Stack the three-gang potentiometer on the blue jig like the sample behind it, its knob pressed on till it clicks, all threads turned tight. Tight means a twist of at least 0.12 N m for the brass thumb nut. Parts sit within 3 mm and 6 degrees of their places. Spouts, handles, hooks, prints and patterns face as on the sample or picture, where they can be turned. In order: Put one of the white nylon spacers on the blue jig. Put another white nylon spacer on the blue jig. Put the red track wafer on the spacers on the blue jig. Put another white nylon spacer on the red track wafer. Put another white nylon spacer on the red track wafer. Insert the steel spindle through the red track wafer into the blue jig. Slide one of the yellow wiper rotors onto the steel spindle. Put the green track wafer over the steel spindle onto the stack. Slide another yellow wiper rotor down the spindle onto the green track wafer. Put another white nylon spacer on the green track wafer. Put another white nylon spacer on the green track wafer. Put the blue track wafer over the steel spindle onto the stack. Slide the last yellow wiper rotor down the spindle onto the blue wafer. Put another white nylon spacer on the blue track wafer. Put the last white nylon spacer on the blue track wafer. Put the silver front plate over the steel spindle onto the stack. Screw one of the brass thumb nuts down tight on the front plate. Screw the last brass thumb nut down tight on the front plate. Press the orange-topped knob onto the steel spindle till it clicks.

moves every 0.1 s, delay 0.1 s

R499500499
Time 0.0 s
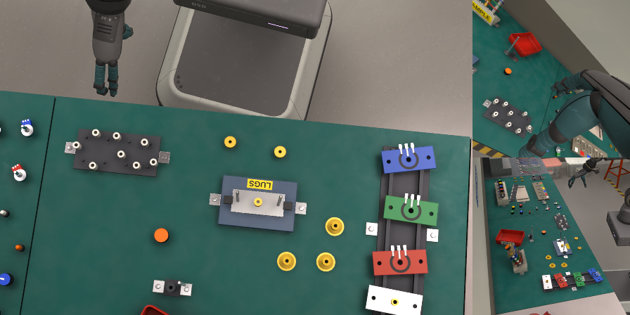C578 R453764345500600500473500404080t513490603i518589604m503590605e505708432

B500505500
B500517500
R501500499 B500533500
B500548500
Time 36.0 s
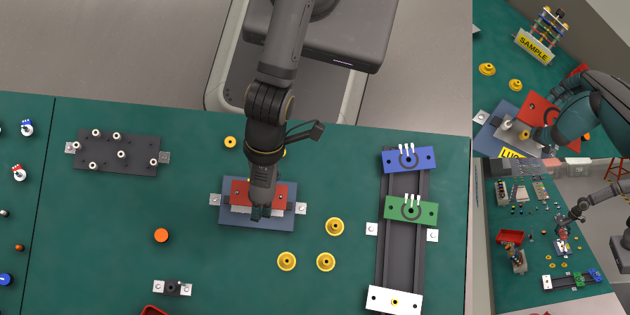C578 R511806299510599496475499403039t512512604i518563605m503565605e530733398

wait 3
R500500500
R500501500
hold
hold
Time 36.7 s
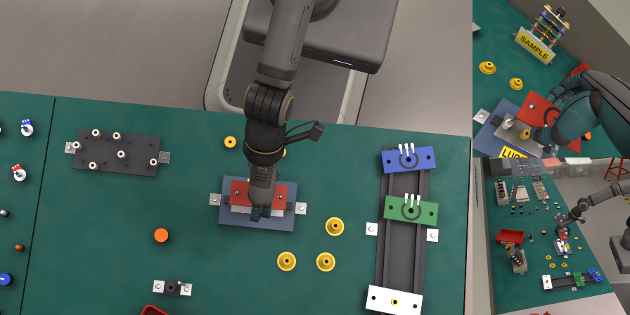C578 R511807299510599496475499403039t512512604i518563605m503565605e530733398

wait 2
R499501499
R499502499
R499506499
R500509500
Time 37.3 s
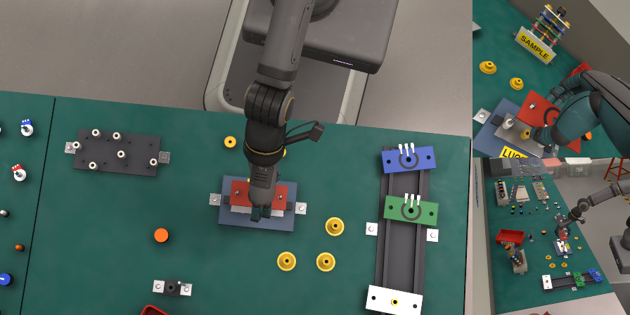C578 R511808299510599496475499403039t512512604i518563605m503565605e530733397

R500515500
R500521500
R499528500
R499532500
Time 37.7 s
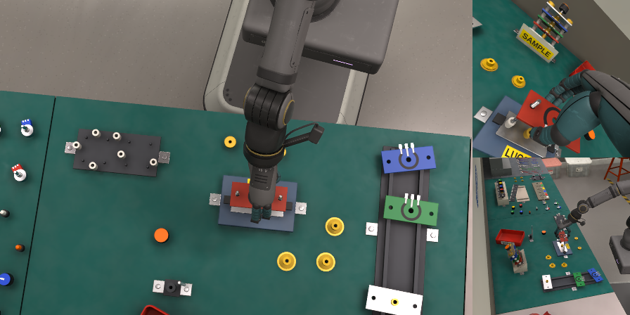C578 R512812299510599496475499403039t512512604i518563605m503565605e530733395

R499532500
R499530500
R499524500t501511499i500495500m500494499
R499519500
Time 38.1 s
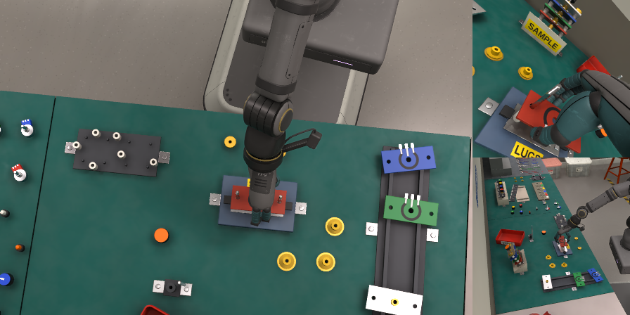C578 R512822299510599496475499403039t512512604i518563605m503565605e529734390

R499512500
hold
hold
hold
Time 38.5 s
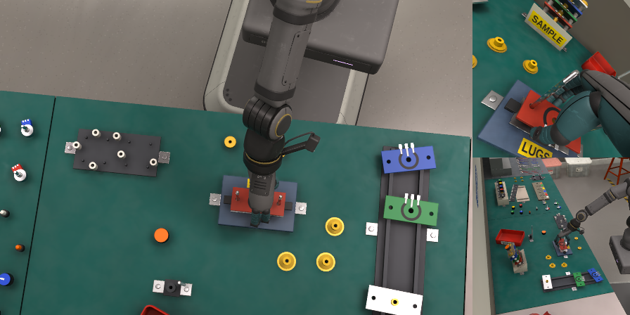C578 R511825299510599496475499403039t512512604i518563606m503565605e528735389

hold
hold
hold
R500500500
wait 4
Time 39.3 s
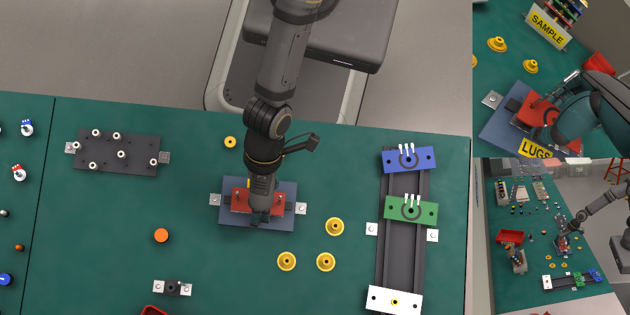C578 R512825299510599496475499403039t512512604i518563606m503565605e528735389

R500499500t500506499i500497499m500497499
Rt499500500i500499500m500499500
Rt500499500i500501500m500501500
R499498499t500499500i500502500m500502500
R499495499t500498500i500503500m500503500
R499491499t500497500i500503500m500503500
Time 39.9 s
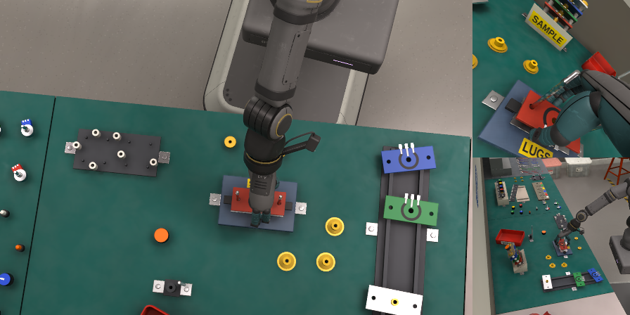C578 R512825299510599496475499403044t512510604i518565605m503567605e529735389

R499485500t500492500i500510500m500508500
R500478500t501494500
R500469500t501496500
R499464500
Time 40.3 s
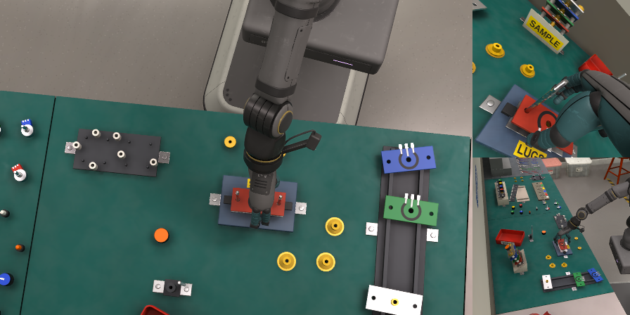C578 R512820299510599496475499403058t512504604i518574605m503575605e529734392

R499470500
R499481500
hold
hold
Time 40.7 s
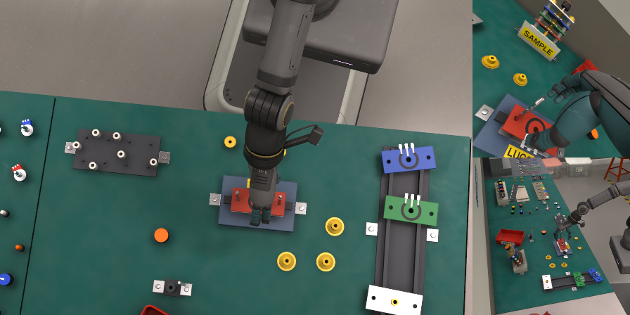C578 R512812299510599496475499403059t513503604i518575605m503575605e530733395

hold
R500499500
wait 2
R500487500t500504500i500498500m501497500
R497475500500499500500t500510500i500492500m501492500
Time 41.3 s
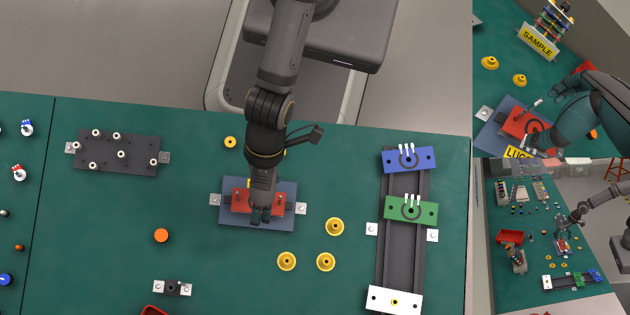C578 R512812299510599496475499403059t513503604i518575605m503575605e530733396

R487464504500495501500t500513500i500488500m500488500
R473463509500490501500t500512500i500488500m500488500
R455472515499485501500t500511500i500488500m500488500
R442486519499482501500t500499500i500499500m500499500
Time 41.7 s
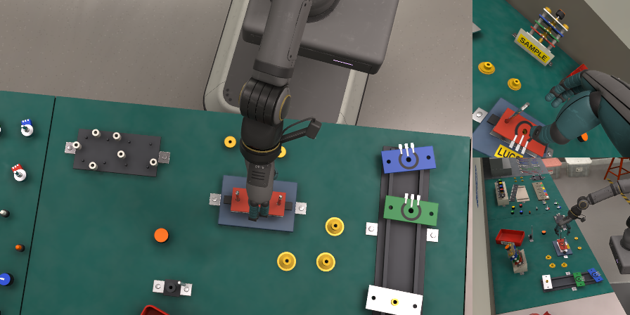C578 R508802301509600497480499402034t513516604i518563606m503563605e529732399

R434500522498480501500t500504499i500496499m500498499
R431509522498479501500t500502500i500496500m500496500
R430516523497479501500m500495500
R431521522497478501500t500503500e475515461
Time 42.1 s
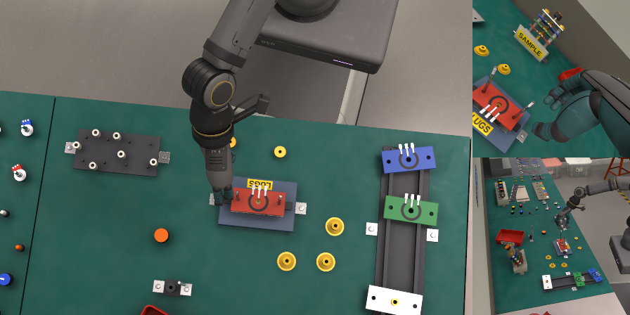C578 R489802307509600498500498400025t513520604i518557605m504558605e524734394

R432526522497478501500t500503500i500498500
R435531521497478501500t500507498i500495498m500498499
R441536520498479501500t500501500i500499500m500499500
R448541518498481501500i500502500m500500501
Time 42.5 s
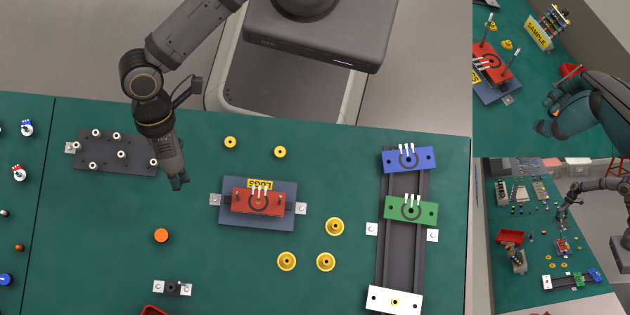C578 R469809314509600497522495403017t513525604i518553605m504555605e514740382

R461541514498483501500i500503501m500501501
R474537509498487501500
R486526505499491500500
hold
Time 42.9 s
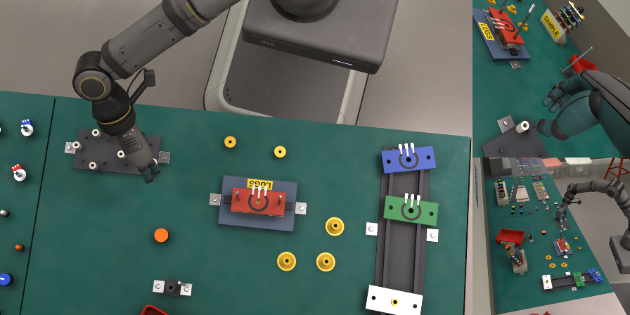C578 R458820318509599497537493407020t513523604i518556605m504556606e505747376

R498506501500498500500
hold
hold
hold
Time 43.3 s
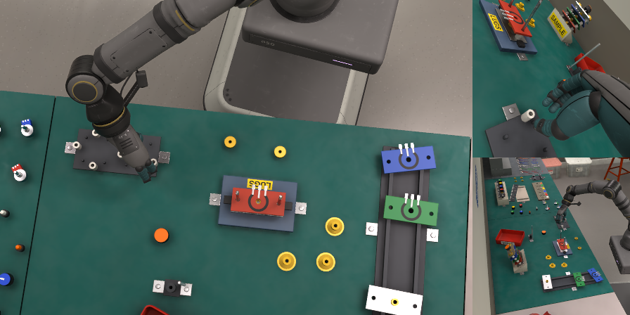C578 R456824318509599497541493409020t513523604i518556606m504556606e503750375

R503503501
R506507503
R508510503
R507513503
R504513502
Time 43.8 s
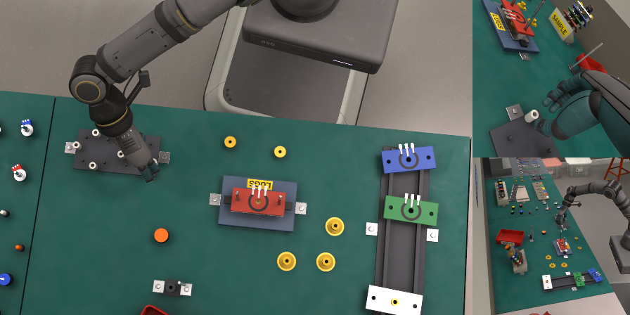C578 R458826319509599497541493409020t513523604i518556606m504556606e504749375

R502513501
R500510501
R500507500
hold
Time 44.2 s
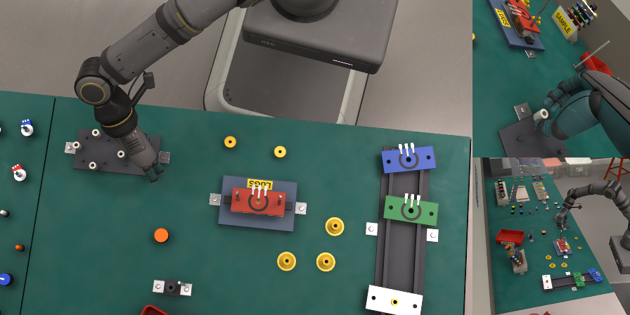C578 R459829319509599497541493409020t513523604i518556606m504556606e503750375

R500502500
R500501500
hold
hold
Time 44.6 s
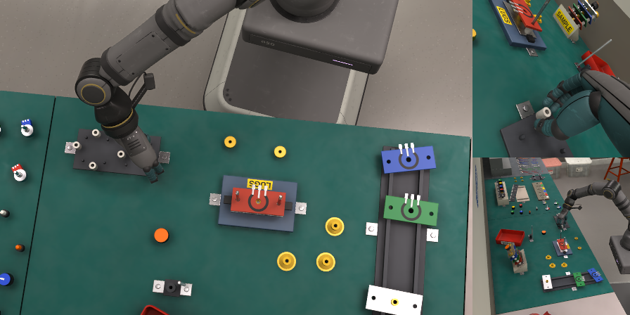C578 R459830319509600497541493409020t513523604i518556606m504556606e503750375

Rt500503501i500496500m500496500
Rt500505501i500494500m500494500
Rt500505500i500494500m500494500
Rt500504499i500497499m500498499
R500498500t500508498i500495499m500497499
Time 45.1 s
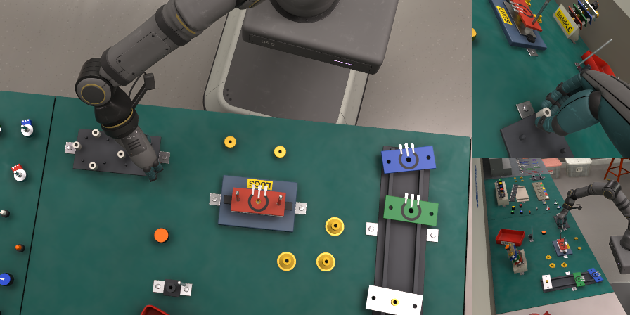C578 R459830319509600497541493409010t513527605i518550606m504550606e503750375

R500492500t500502500i500499500m500499500
R501482499t500502499i500498499
R507468497t501506498i499495498m500498499
R516456494t501507498i499494498
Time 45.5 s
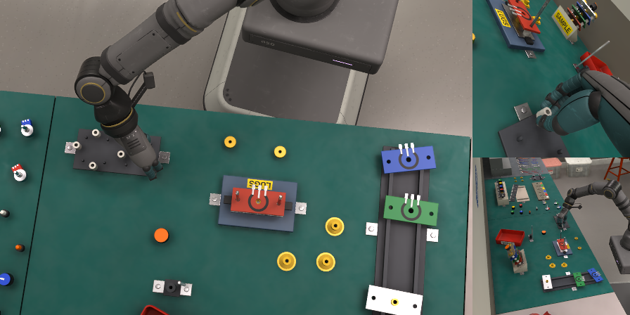C578 R459826319509600497541493409008t512529604i518550605m504549605e504748376

R530450489
R543451485t501508497i500494498m500498499
R554455481500500501500
R560460479t501507498
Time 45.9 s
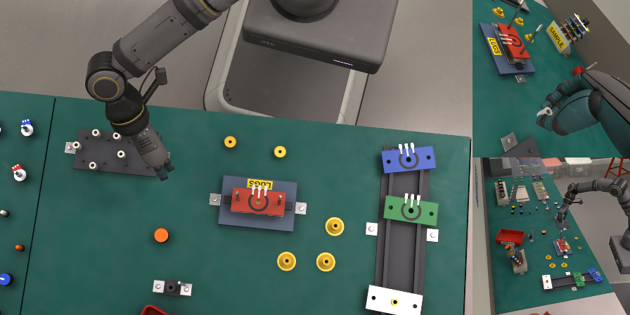C578 R469812315509600497541493409005t513530604i518549605m503548605e512741381

R564465477i499494498
R566469477t501508498i499493498m500497499
R567472476499501500500
R568475476m500498500
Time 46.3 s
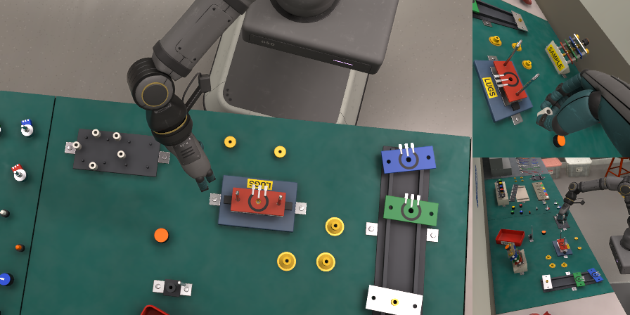C578 R489802308508600497541494409005t513530604i518549605m503547604e521736388

R566479477t501507498i500495498m500499500
R564483478t501505499i500496499
R555489481t500503499i500497499m501500500
R545494484t500502499i500498499
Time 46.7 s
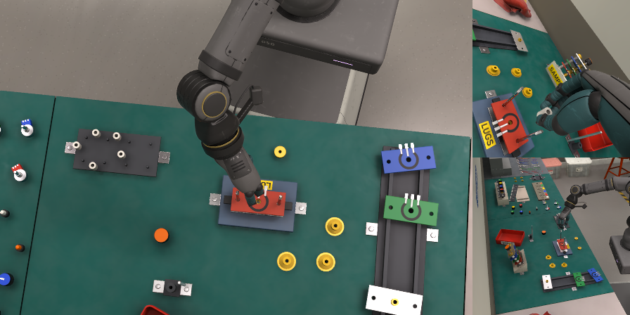C578 R508796301508600496540493409006t513530604i518549605m503548605e526734393

R529498489m500501500
Rt500501500
Rt500504499i499497499
Rt501507498i499494498m500498499
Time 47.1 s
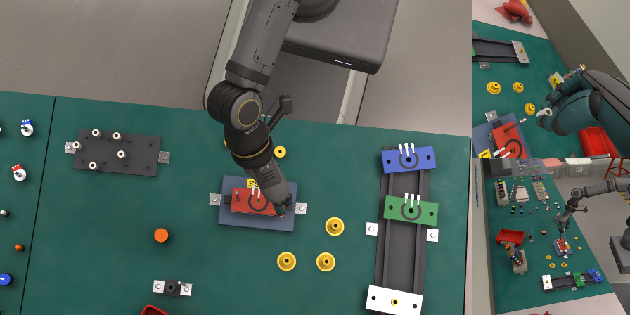C578 R515796299508600496540493409007t513529604i518549605m503549605e528734394

Rt501508498
hold
R500500500
R503505502500500502500
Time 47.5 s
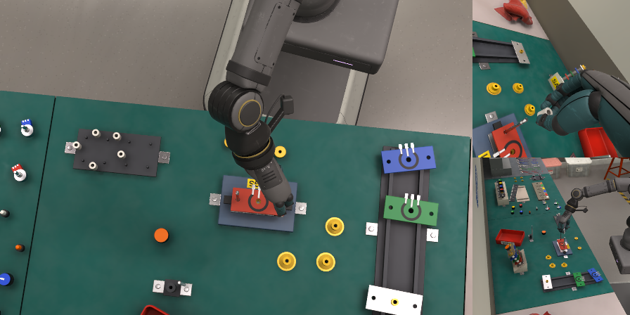C578 R515796299508600496540493409006t513530604i517548605m503548605e528734394

R506509503501500503500t500505499i500496499
R506513503
R504514502501500502500t500504499i500497499
R502513501t500503499m500499500
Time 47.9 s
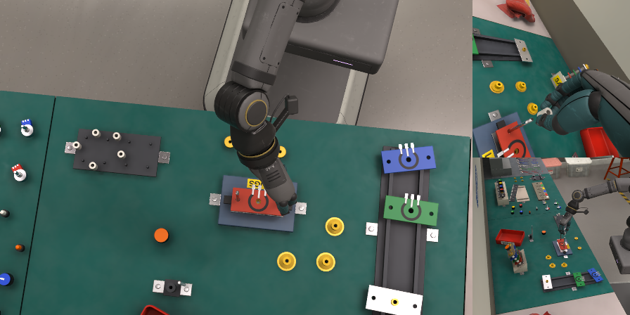C578 R517799299505600497540495409006t513530605i518549605m503548605e528734394

R501512500t500502499i500498499
R500510500t500502499m501500500
R500509500t500501499i500499500m500501500
R499510500t500503499m500500499
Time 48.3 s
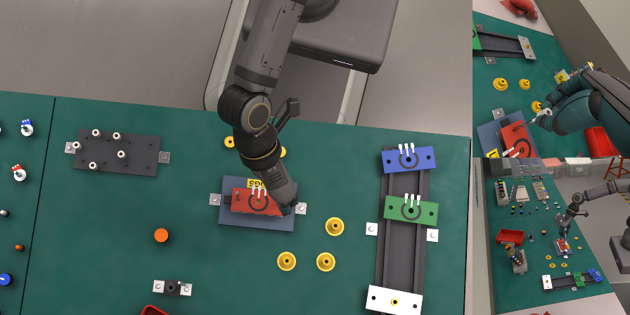C578 R517802300505600497540495409007t513529604i518549605m504548605e528734393

R499511500t501506498i499496499m500499499
R499515500501500499500t501508498i499494498m500497499
R499520500502500497500t501509497i499493497
R498528499503500493500t501509497m500497499
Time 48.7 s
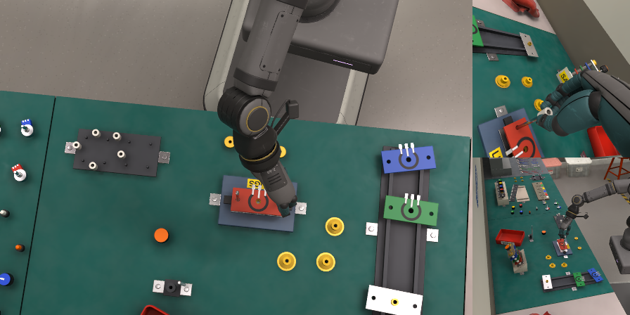C578 R517806300505600497540495409006t513530604i517549605m504548605e528734393

R498534499504499490500i500494498e497509474
R498536499504499490500t501508498
R498534499
R499528500502500496500
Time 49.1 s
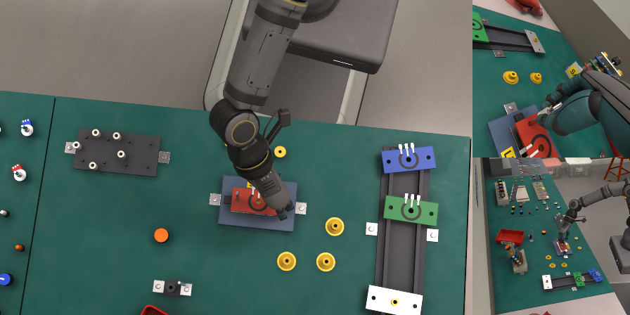C578 R517816299515599501541495409005t513530604i518548605m503548604e527737385

R499522500t501507498
R499514500t500506499i500496499m500498500
Rt500504499i500497499m500499500
Rt500504499
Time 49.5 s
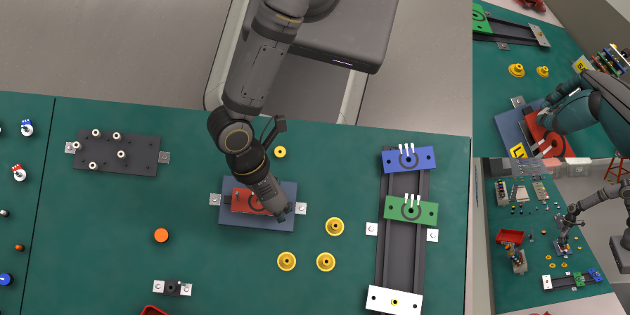C578 R517822299516599502540495409005t513530604i518548605m503548605e526738382

Rt500503499i499498499
R500500500t500502499m500500499
Rt500501500i500499500
Ri500499500m501500500
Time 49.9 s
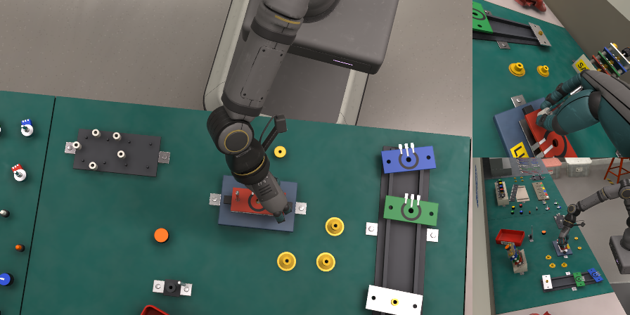C578 R517822299516599502540495409007t513529604i518549605m503548604e526738381

Rt500501500m500500501
R500499500t500500499i500500499
Rt500499500i500501500m500501500
R500496500t500498500i500502500m500502500
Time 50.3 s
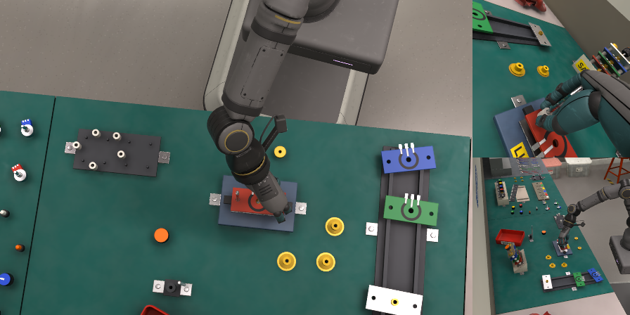C578 R517822299516599502540495409008t513528604i518549605m503548605e526738382

R499483500t500497500i500503500m500503500
R499466500t500495500i500505500m500507500
R498447500500501500500
R493438502500503500500m500504500
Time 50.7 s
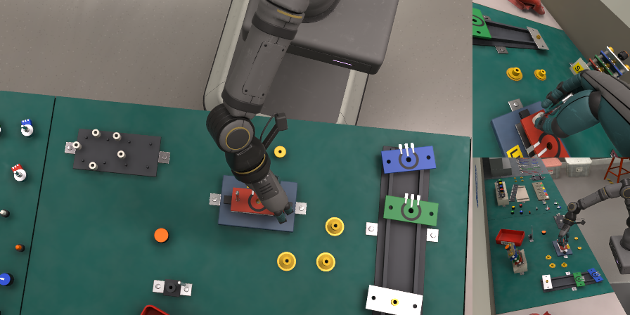C578 R517815299516599502540495409018t512524605i518554605m503554605e527737385

R476444508500509501500
R457458515499517501500i500501500
R439477521499523502500
R430491523499526502500
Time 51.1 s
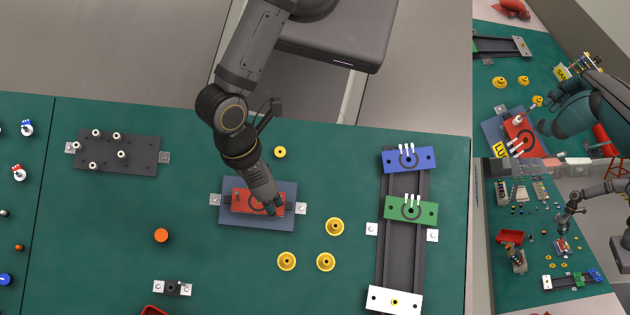C578 R508800303515599499528495404020t512523605i518555605m503556605e527734393

R426502525499527502500
R425508524499527502500
R426512525499527502500
R426515525500527503500
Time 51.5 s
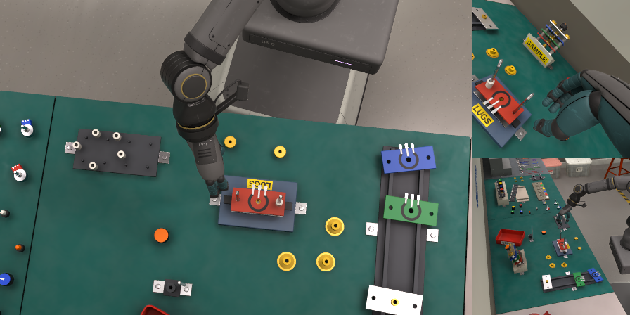C578 R486801310513599494501494400020t512523605i518556605m503556605e525734395

R426518524500527503500
R427521524500527503500
R428525524500528503500
R430529523500527503500
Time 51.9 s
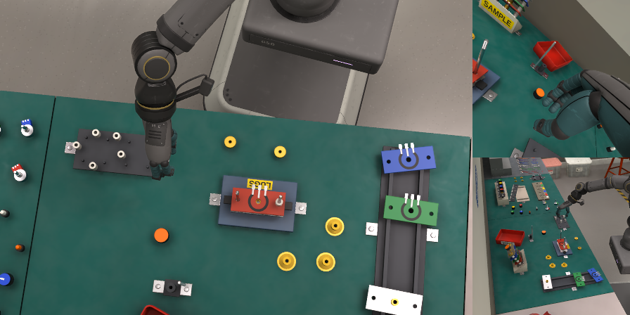C578 R464807317508599491474494404020t512523605i518556605m503556605e521735392

R436533521501526503500
R444536518501524502500
R457536514501521502500
R470533510501517502500
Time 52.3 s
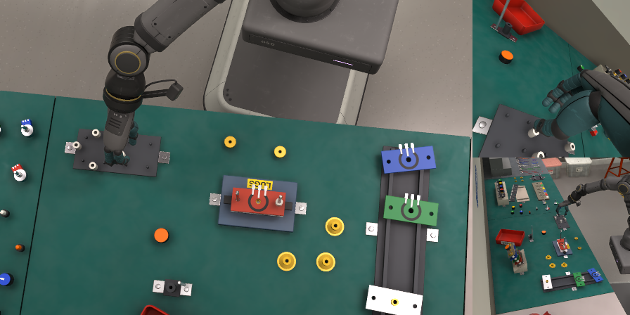C578 R447816322504599490452494412020t512523605i518556605m503556605e517737388

R484524506500511502500
R492514503500506501500
hold
hold
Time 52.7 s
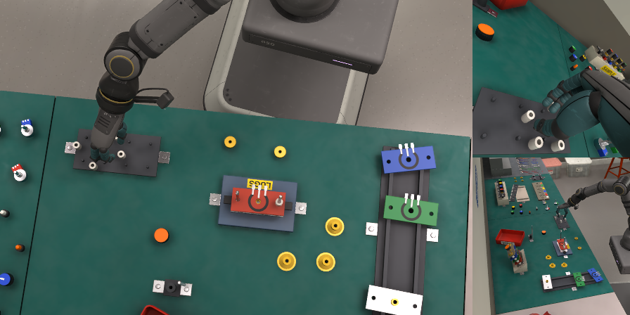C578 R442823325502600490442493419020t512523605i518556605m503556605e514740384

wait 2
R503503498
R506507496e503501496
R507511495
R506513496
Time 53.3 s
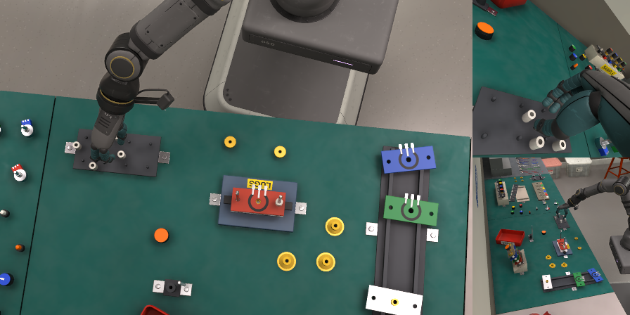C578 R442824324502600490442493419020t512523605i518556605m503556605e514740383

R504514498
R502513499
R500510499
R500507499
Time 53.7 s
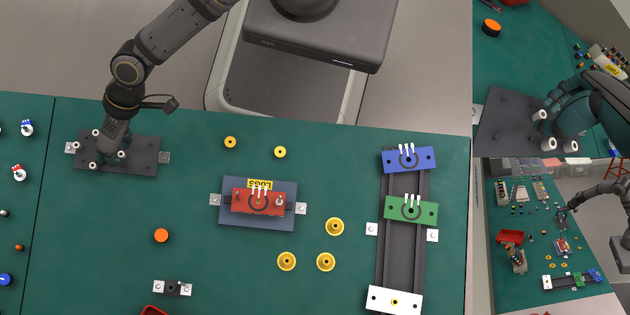C578 R444829323502600490442493419020t512523605i518556605m503556605e513741382

hold
R500502500
hold
hold
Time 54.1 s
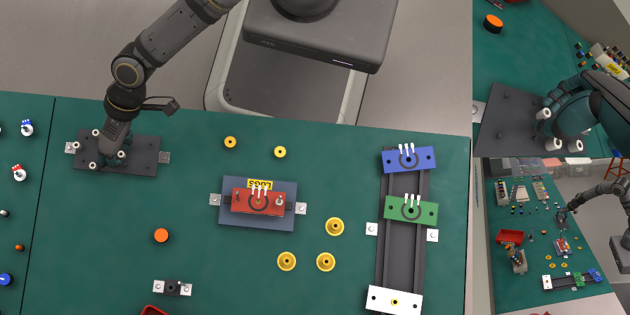C578 R444830323502600490442493419020t512523605i518556605m503556605e513741381

hold
Rt500506500i500495500m500495500
hold
Ri500495500m500495500
Rt500503499i500498499m500499499
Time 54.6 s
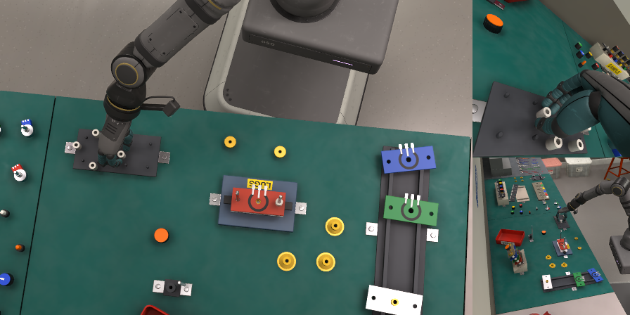C578 R444830323502600490442493419012t512527605i518552605m503552605e513741381

Rt501506498i500496499m500498499
Rt500501500i500499500m500499500
Rt501504499i499497499
Rt500503499
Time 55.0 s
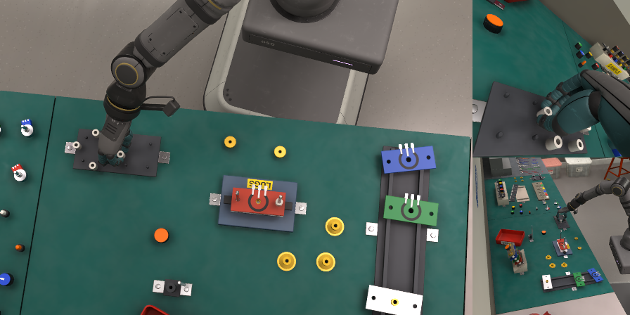C578 R444830323502600490442493419008t513529604i518550605m503550605e513741381

R500496500m500499500
R500489500t500504499i500497499
R504478498
R512467494500499500500t501505499i500496499m500499499
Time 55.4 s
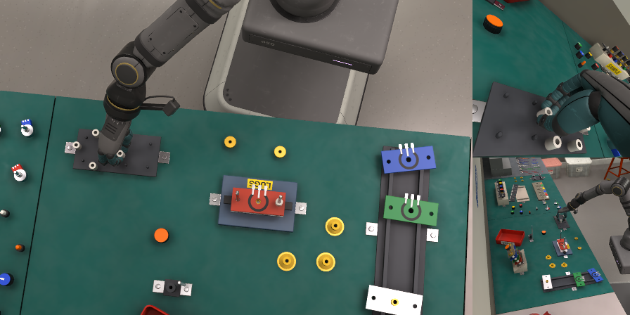C578 R444829323502600490442493419007t512530604i517550605m503549605e514741382

R525459489500497500500t501506498i500495499
R538457485500496500500
R548459481500495500500m500499500
R554462479501495500500
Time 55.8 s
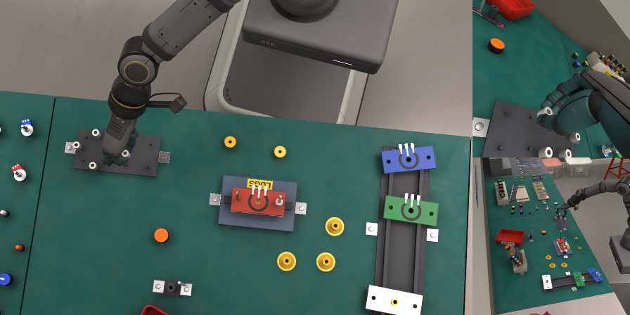C578 R451817320502600490444493417006t512531604i518549605m503549604e521736388

R558464477501495501500t501505499
R560467477501495500500t501506498m500498499
R561469476500495500500t501507498i499494498
R561470476500495500500t501508498m500497499
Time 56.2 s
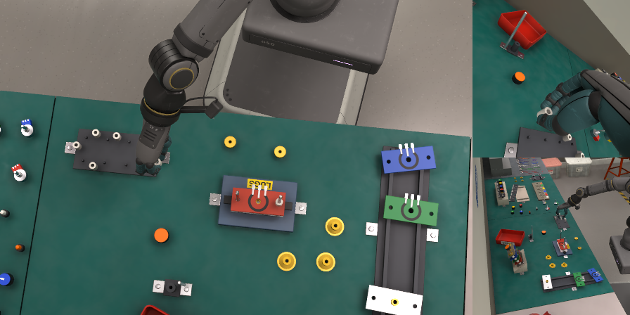C578 R468807313502600491449493414006t512531604i518549605m503549605e527733397

R561473476500495500500i500493498
R559475477500495501500
R554480479500496500500i500494498
R546486482500496500500t501506498i499496498m500499499
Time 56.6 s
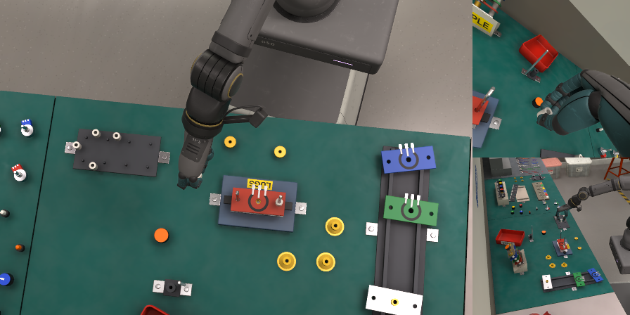C578 R484799307502600491453493412005t512531604i518549605m503548605e528732402

R534492487t501503499i499498499m501500500
R520497492t501502499
hold
Rt501503499m500499500
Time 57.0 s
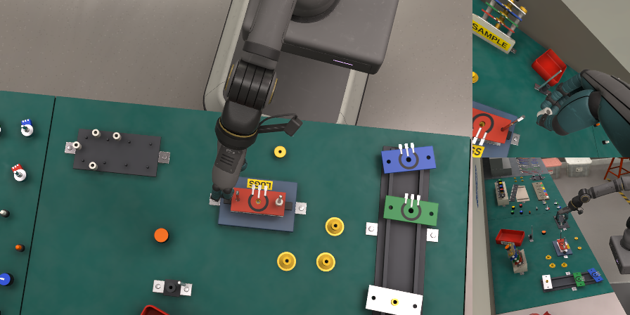C578 R497796302502600491456493411007t512530604i518549605m504549605e529732403

Rt501505499i500497499
Rt501506499i500496499
Rt501506498
R501502499500500501500
